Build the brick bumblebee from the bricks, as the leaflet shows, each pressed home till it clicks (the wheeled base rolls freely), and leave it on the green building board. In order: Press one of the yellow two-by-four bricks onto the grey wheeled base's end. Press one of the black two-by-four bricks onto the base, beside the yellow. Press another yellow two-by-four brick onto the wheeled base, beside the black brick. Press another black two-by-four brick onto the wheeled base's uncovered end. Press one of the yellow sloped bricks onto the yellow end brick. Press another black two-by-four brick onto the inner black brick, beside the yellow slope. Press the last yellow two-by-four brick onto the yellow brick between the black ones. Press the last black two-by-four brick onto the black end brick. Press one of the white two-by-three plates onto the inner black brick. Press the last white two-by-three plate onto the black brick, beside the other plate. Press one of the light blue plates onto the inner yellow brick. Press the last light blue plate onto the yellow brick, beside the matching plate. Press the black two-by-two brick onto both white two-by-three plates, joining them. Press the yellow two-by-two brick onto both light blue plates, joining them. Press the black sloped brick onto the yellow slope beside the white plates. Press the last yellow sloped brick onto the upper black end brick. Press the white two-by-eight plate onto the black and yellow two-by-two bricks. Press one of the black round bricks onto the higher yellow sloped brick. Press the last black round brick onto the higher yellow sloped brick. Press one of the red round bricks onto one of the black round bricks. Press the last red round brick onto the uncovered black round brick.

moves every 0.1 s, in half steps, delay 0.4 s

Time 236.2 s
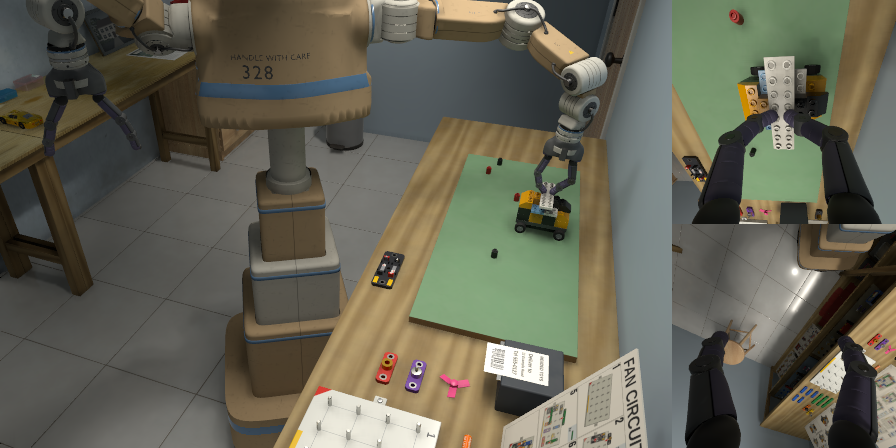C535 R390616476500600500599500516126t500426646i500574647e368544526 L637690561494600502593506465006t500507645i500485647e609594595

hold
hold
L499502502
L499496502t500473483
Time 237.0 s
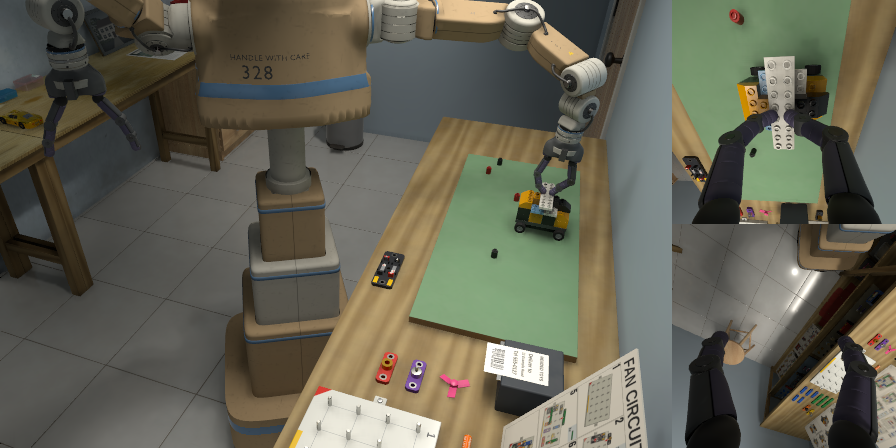C535 R390616476500600500599500516126t500426646i500574647e369544526 L637690561494600502593507465006t500508645i500485647e609595595

Lt500507501
Lt500506500
Lt500504500
hold
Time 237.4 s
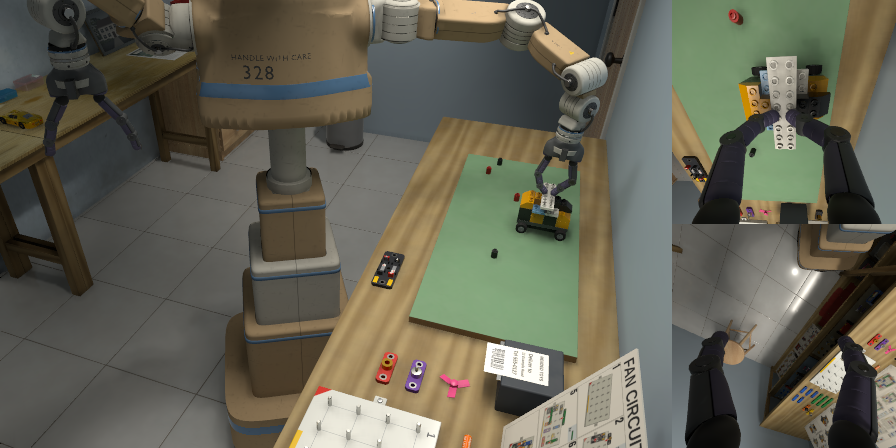C535 R390616476500600500599500516126t500426646i500574647e368544526 L637689561494600502593506465007t500511646i500488647e609595596

hold
Lt500500501
hold
Lt500499500
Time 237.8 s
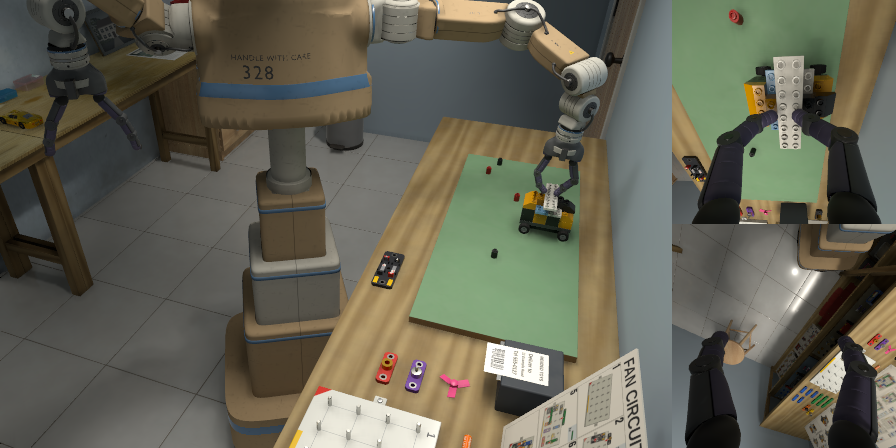C535 R390615476500600500599500516126t500426646i500574647e368544526 L637689561494600502593506465016t500518646i500485646e609594596

Lt500499500
Lt500499500
hold
Lt500499500
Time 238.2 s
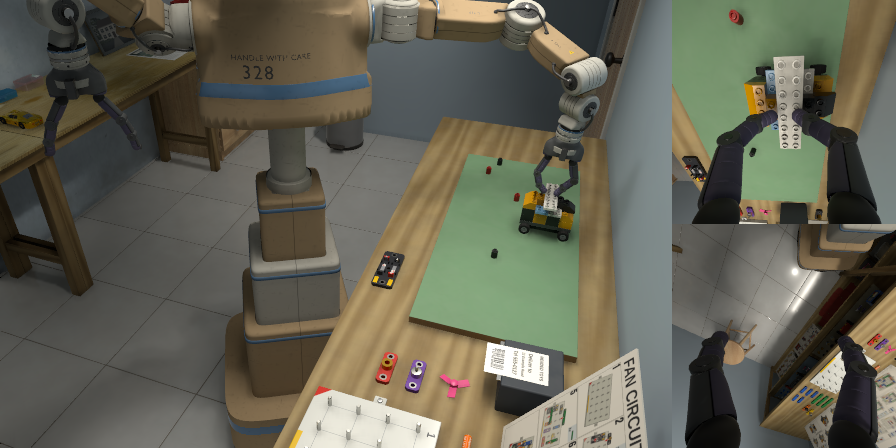C535 R390616476500600500599500516126t500426646i500574647e368544526 L637689561494600502593506465016t500517646i500485646e609594596

hold
hold
hold
L497484501
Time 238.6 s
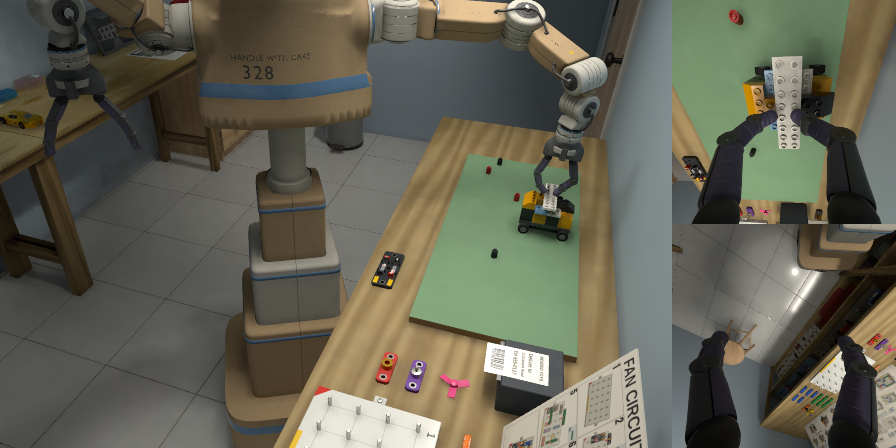C535 R390616476500600500599500516126t500426646i500574647e368544526 L637689561494600502593506465014t500516646i500485646e609594596

L495470498500498500500t500501501
L471470481501486498500
L445476457501474498500t500506500i500495500
L422486439499464497500
